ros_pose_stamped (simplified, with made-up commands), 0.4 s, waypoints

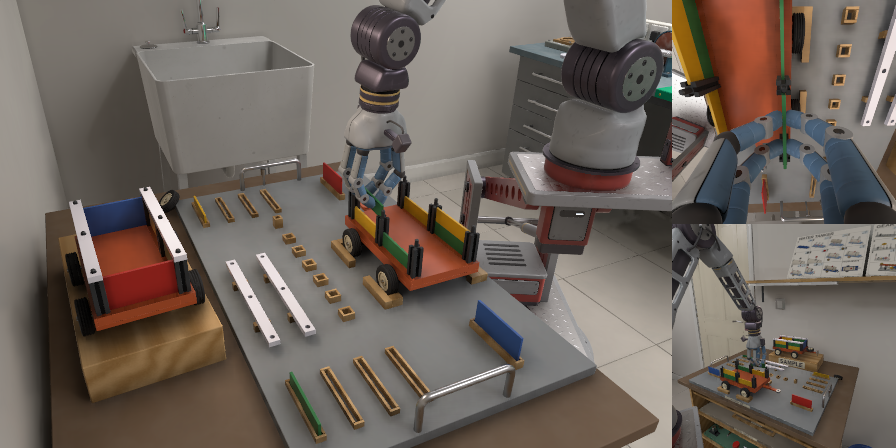R 503 -422 139, -4 -5 -100, 50 -86 2, 0, tips 18 -6 145, 18 7 146, -18 7 146, -18 -6 146. Base. Camera 1342 -412 546, -87 -7 -48, -8 100 1
pose: {position: {x: 0.5031, y: -0.4216, z: 0.1390}, orientation: {x: 0.965, y: 0.260, z: -0.027, w: 0.020}}
gripper: {position: 0.0000}
thumb: {thumb_x: 0.0184, thumb_y: -0.0061, thumb_z: 0.1455}
index: {index_x: 0.0184, index_y: 0.0072, index_z: 0.1461}
middle: {middle_x: -0.0184, middle_y: 0.0070, middle_z: 0.1462}
ring: {ring_x: -0.0184, ring_y: -0.0065, ring_z: 0.1462}
base: {forward: 0.0000, left: 0.0000, turn_left: 0.000}

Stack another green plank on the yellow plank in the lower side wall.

pose: {position: {x: 0.5039, y: -0.4216, z: 0.1340}, orientation: {x: 0.965, y: 0.260, z: -0.031, w: 0.016}}
thumb: {thumb_x: 0.0184, thumb_y: 0.0167, thumb_z: 0.1317}
index: {index_x: 0.0184, index_y: -0.0262, index_z: 0.1237}
middle: {middle_x: -0.0184, middle_y: -0.0264, middle_z: 0.1238}
ring: {ring_x: -0.0184, ring_y: 0.0276, ring_z: 0.1230}
base: {forward: 0.0003, left: 0.0001, turn_left: 0.000}
